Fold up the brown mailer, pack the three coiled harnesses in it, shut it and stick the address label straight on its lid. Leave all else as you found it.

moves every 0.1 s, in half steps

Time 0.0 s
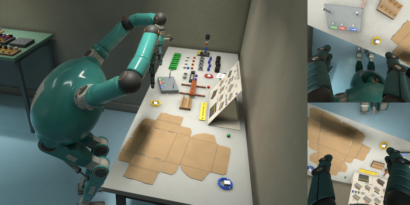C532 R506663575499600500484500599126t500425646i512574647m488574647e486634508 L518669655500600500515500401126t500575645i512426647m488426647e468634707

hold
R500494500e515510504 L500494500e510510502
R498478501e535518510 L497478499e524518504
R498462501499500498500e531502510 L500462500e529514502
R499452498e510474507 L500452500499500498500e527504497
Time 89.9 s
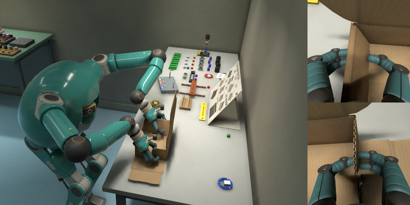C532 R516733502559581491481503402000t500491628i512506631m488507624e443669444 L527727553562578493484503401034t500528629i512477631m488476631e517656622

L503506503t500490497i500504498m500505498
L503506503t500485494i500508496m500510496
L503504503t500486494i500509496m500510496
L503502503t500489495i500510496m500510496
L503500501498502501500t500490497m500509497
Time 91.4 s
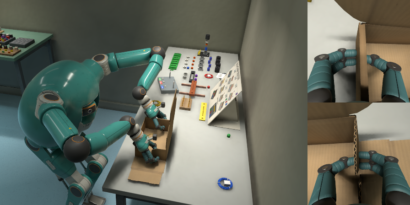C532 R516733502559581491481503402000t500491628i512506631m488507624e443669444 L527727555560577478475492403005t500511628i512489629m488488629e516656634

Lt500492494i500508496m500510495
Lt500491494i500509496
L502502495501500502500t500489493i500511495m500512494
L503508497506494499500
L503514497513490494500
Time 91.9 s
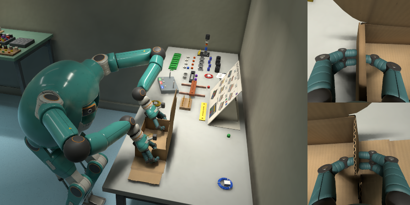C532 R516733501559581491481503402000t500491628i512506631m488507624e443669444 L527728556560577481477494403004t500511628i512489629m488489629e516656633

L501520497512490492500
L502528499507492492500
L502532499505494491500
L502536499503496492500m500510496
L502532499
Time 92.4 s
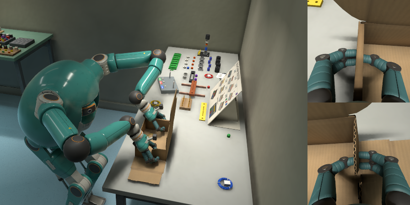C532 R516733501559580491481503402000t500491628i512506631m488507624e443669444 L527728556567574489482501402004t500511628i512490629m488489628e517657626

R500534496 L500530500500498496500
L502528499
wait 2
R500530496t500507496i500494496m500496500
R500526496t500501500i500499500m500499500 L500526500
R500520496t500498500i500502500m500501500 L500524500
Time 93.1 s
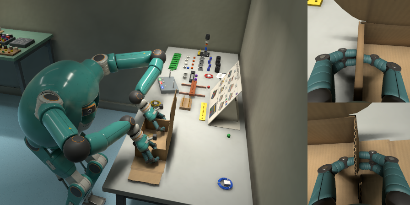C532 R516733502558581491481503402000t500490629i512507632m488507624e443669444 L527728556566574489482500402004t500511628i512490629m488489628e517657626

R500516496t500497500i500503500m500502501
R500510496t500496500i500504499m500504501 L502524499
R498504496t500492501i500511499m500510503
R497490497500500496500t500484501i500515499m500520505
R495470498501500502500t500481500i500519499m500523508
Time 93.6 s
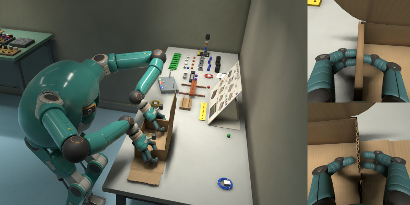C532 R515731501559580491481503402024t500478630i512519631m488520628e442669444 L527728555566574488482500402004t500511628i512490629m488489628e517657626

R493448499503498507500t500485500i500516500m500516505
R491436500506498513500t500492500i500510500m500508501
R491434495506498517500
R490438487509496520500m500501499
R483450464517496527500
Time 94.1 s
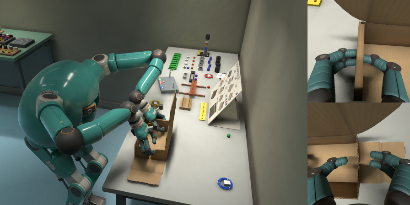C532 R511714499546589498483507402048t500467630i512532631m488532631e438658442 L527728555566574488482500402004t500511628i512490629m488489628e517657625

R478466437524494533500
R475480421529494535500
R475490415532494536500
R476504414532494536500
R478518418528494533500e481512491
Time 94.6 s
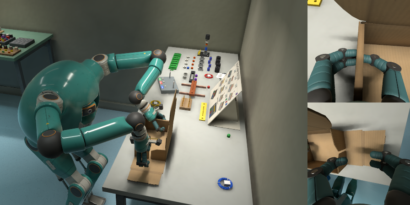C532 R504711479515595526482528406048t500467630i512532631m488532630e425657436 L527728555566574488482500402004t500511628i512490629m488489628e517657626

R484544435520496524500e493518494
R492562458510498513500e496522495
R496572476
R499568483
R500552491
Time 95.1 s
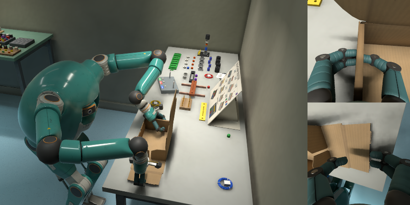C532 R501726470507594533481533408048t500467630i512532631m488532630e424663435 L527728555566574488482500402004t500511628i512490629m488489628e517658626

R503536497
R502526499
R502518499
R502510499
hold
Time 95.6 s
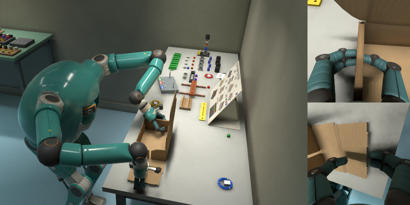C532 R501731469507594533481533408048t500467630i512532631m488532630e424665435 L527728555566574488482500402004t500511628i512490629m488489628e517658626

hold
R502504504
R502506510
R506506524503500501500
R509504535
R512500545
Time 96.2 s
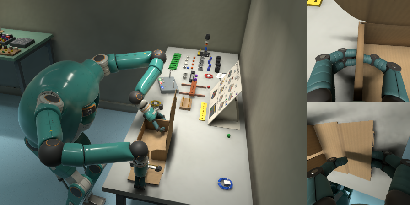C532 R501732473507594533481534408050t500467630i512534631m488534630e426665435 L527728555566574489483501402004t500511628i512490629m488489628e517658626

R513498553502500499500
R512482551504500498500
R512464550508500499500
R509448544e512474508
R504438538e510468507
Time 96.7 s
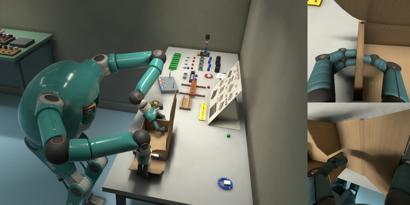C532 R504724486508593536481537409051t500467630i512535631m488536631e430663437 L527728555566574489483501402004t500511628i512490629m488489628e517658626

R497440546i500496499m500496500
R490448555503500501500i500495499m500494500
R490454560504500500500i500495499
R489462562506500499500i500496499m500496499
R489472567508500499500
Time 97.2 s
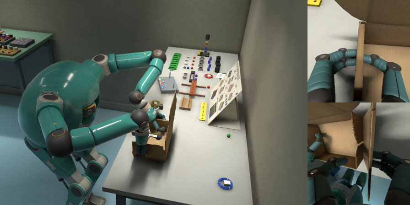C532 R501710500508592538481539410047t500467630i512531631m488531631e432658439 L527728555566574488482500402004t500511628i512490629m488489629e517658626

R487480568508500499500
R469490558507500501500
R448496546504500505500
R431500531502500505500i500501500m500499500
R423504520501500506500m500499500e460484485
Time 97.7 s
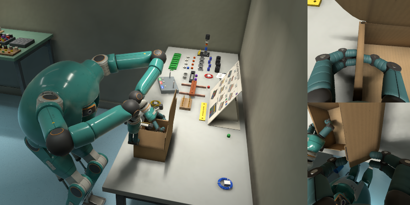C532 R492707513507590542481543412047t500467630i512531630m488531630e431656439 L527728555566574488482500402004t500511628i512490629m488489629e517658626

R431510488498500505500m500501500
R446514450497500503500i500500501m500502500
R465518417496500502500i500501501
R479518402494500501500
R486520397493498499500
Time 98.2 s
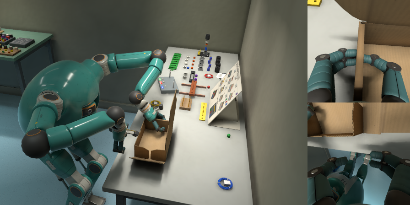C532 R476710500506592539479540410048t500467630i512532631m488532630e412654433 L527728555566574488482500402004t500511628i512490629m488489629e517657626

R488522396493498499500
R486520397493500499500
R485520399493500499500
R489516413
R492514433496500500500
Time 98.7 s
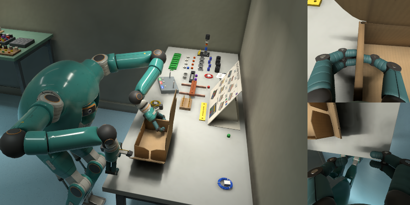C532 R472715473507593535481536409048t500467630i512532631m488532630e397653432 L527728555566574488482500402004t500511628i512490629m488489629e517657626

R496508462
hold
hold
hold
R526506495502500499500t500504500i500495500m500495500
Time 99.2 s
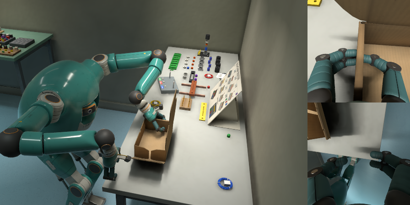C532 R472716469507594534481534408048t500467630i512532631m488532630e395653432 L527728555566574488482500402004t500511628i512490629m488489629e517657625

R550512488506500499500
R570518484511500500500t500504500i500495500e556516499
R581520481512500497500t500503499i500499499m500499500e566522501
R588520480512500497500t500506498i500497498m500497499e570528503
R586520485514500496500t500509497i500494498m500495498
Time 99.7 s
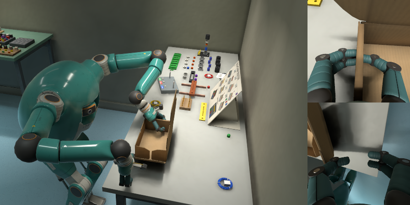C532 R490720465508590542482543412037t500472629i512527630m488527630e411658432 L527728555566574489483500401004t500511628i512490629m488490629e517658625

R566510510518500496500t500508497i500494498m500494498
R542498538522500495500t500505499
R526488556522502495500t500494503i500503502m500503502
R518482564518502496500t500492503m500504502
R516480565512500497500t500491503
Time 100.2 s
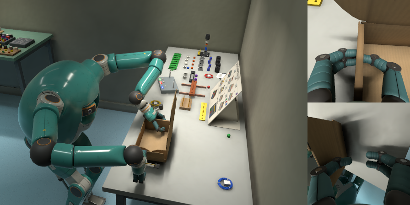C532 R501719475512581558483559421032t500475629i512524630m488524630e420663434 L527728555567574489483501401004t500511628i512490629m488490629e517658625

R516478565506500499500
R515488568t500497501
R516500570502500499500
R516504563e528500509
R516504554t500501500e526498510
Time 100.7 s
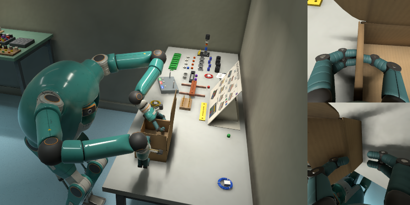C532 R504716492513579560484562423039t500470630i512526631m488526630e426664436 L527728555566574489483501401004t500511628i512490629m488490629e517658625

R513502547e524500509
R513500543499500498500t500501499e519496509
R509508540497500493500e514498507
R508518536492500488500
R503524527483502486500
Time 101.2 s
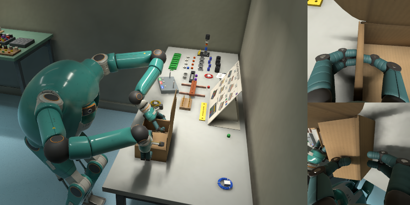C532 R507716503516579559486561422034t500475627i512526631m488526630e430663437 L527728555567574489483501401004t500511628i512490629m488489629e517657625

R502520519470504487500t500496503
R502516510464504488500t500497504
R501516506462504489500
R501518502465506490500
R503520503465508490500
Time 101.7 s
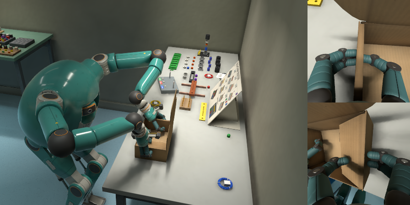C532 R507721506529591531489535407038t500471630i512526631m488526630e433658440 L527728555566574489483501401004t500511628i512490629m488489629e517657625

R507522501466510487500t500501501
R511524500467512484500
R516526497469512481500t500502500
R522526495470510478500
R526524495471510476500t500503499e536508521
